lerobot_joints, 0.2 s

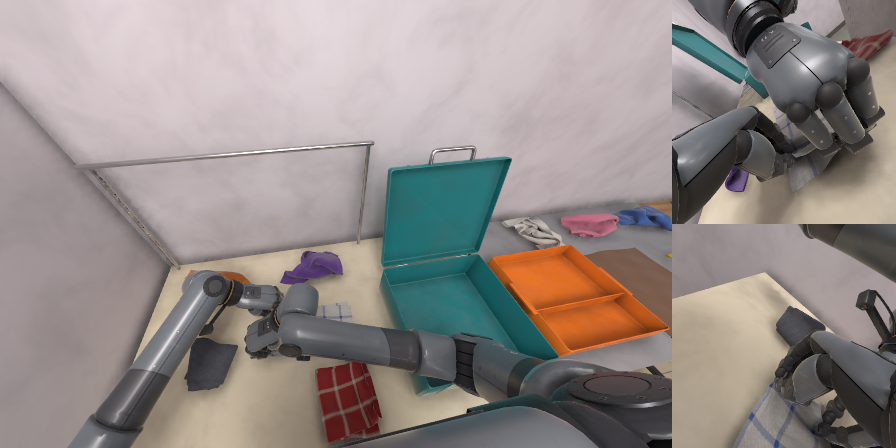R joints 21 20 -65 110 38 -62 -18, 338 130 32, 0 1 -100, -1 100 1, 0, tips 17 43 121, 24 57 124, 6 56 123, -13 53 121. L joints 3 31 -21 110 70 -76 -62, 434 117 32, 1 -15 -99, -1 99 -15, 0, tips 17 -43 121, 24 -57 124, 6 -55 123, -13 -52 121. Torso joints 725. Base. Head -10 45. Camera 131 -13 682, 70 -12 -71, -17 -98 0
{"right_j1.pos": 21.1, "right_j2.pos": 19.9, "right_j3.pos": -65.1, "right_j4.pos": 110.1, "right_j5.pos": 38.0, "right_j6.pos": -62.4, "right_j7.pos": -17.6, "right_grip.pos": 0, "right_thumb_x.pos": 17.4, "right_thumb_y.pos": 42.6, "right_thumb_z.pos": 121.3, "right_index_x.pos": 24.4, "right_index_y.pos": 57.1, "right_index_z.pos": 123.7, "right_middle_x.pos": 5.6, "right_middle_y.pos": 56.3, "right_middle_z.pos": 123.5, "right_ring_x.pos": -13.1, "right_ring_y.pos": 53.5, "right_ring_z.pos": 121.3, "left_j1.pos": 3.1, "left_j2.pos": 31.1, "left_j3.pos": -21.0, "left_j4.pos": 110.0, "left_j5.pos": 70.1, "left_j6.pos": -76.2, "left_j7.pos": -62.1, "left_grip.pos": 0, "left_thumb_x.pos": 17.5, "left_thumb_y.pos": -42.7, "left_thumb_z.pos": 121.3, "left_index_x.pos": 24.4, "left_index_y.pos": -56.7, "left_index_z.pos": 124.1, "left_middle_x.pos": 5.6, "left_middle_y.pos": -55.2, "left_middle_z.pos": 123.2, "left_ring_x.pos": -13.0, "left_ring_y.pos": -51.9, "left_ring_z.pos": 120.9, "t1.pos": 724.6, "forward.pos": 0.0, "left.pos": 0.0, "turn_left.pos": 0.0, "pan.pos": -9.9, "tilt.pos": 45.1}

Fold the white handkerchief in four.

{"right_j1.pos": 21.1, "right_j2.pos": 21.9, "right_j3.pos": -63.8, "right_j4.pos": 114.1, "right_j5.pos": 39.1, "right_j6.pos": -64.7, "right_j7.pos": -16.9, "right_grip.pos": 0, "right_thumb_x.pos": 18.4, "right_thumb_y.pos": 48.1, "right_thumb_z.pos": 119.3, "right_index_x.pos": 24.4, "right_index_y.pos": 51.9, "right_index_z.pos": 121.7, "right_middle_x.pos": 5.6, "right_middle_y.pos": 55.0, "right_middle_z.pos": 122.8, "right_ring_x.pos": -13.3, "right_ring_y.pos": 53.4, "right_ring_z.pos": 121.3, "left_j1.pos": 4.1, "left_j2.pos": 31.2, "left_j3.pos": -21.7, "left_j4.pos": 112.9, "left_j5.pos": 68.5, "left_j6.pos": -77.4, "left_j7.pos": -58.2, "left_grip.pos": 0, "left_thumb_x.pos": 18.5, "left_thumb_y.pos": -48.1, "left_thumb_z.pos": 119.5, "left_index_x.pos": 24.4, "left_index_y.pos": -50.7, "left_index_z.pos": 121.9, "left_middle_x.pos": 5.6, "left_middle_y.pos": -54.4, "left_middle_z.pos": 122.7, "left_ring_x.pos": -13.2, "left_ring_y.pos": -52.5, "left_ring_z.pos": 121.0, "t1.pos": 724.6, "forward.pos": -0.1, "left.pos": 0.0, "turn_left.pos": 0.0, "pan.pos": -9.9, "tilt.pos": 45.1}
